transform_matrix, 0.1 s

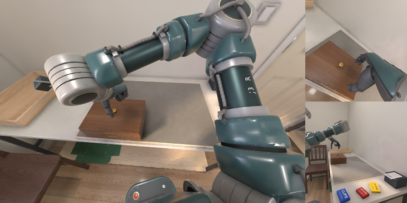R 409 58 204, -1 1 -100, 95 -31 -1, 75, tips 14 2 125, 24 92 126, 7 91 125, -10 40 66, -21 40 59. Base. Head -14 49. Camera 128 -21 515, 64 -16 -76, -25 -97 0
matrix: 0.308 0.951 -0.007 0.409 0.951 -0.308 0.010 0.058 0.007 -0.010 -1.000 0.204; gripper: 0.075; thumb: 0.014 0.002 0.125; index: 0.024 0.092 0.126; middle: 0.007 0.091 0.125; ring: -0.010 0.040 0.066; little: -0.021 0.040 0.059
base: 0.000 0.000 0.000
head: -0.251 0.853

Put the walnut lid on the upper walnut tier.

matrix: 0.308 0.951 -0.010 0.399 0.951 -0.308 0.004 0.052 0.001 -0.011 -1.000 0.215; thumb: 0.015 0.002 0.125; middle: 0.007 0.092 0.125
head: -0.249 0.853
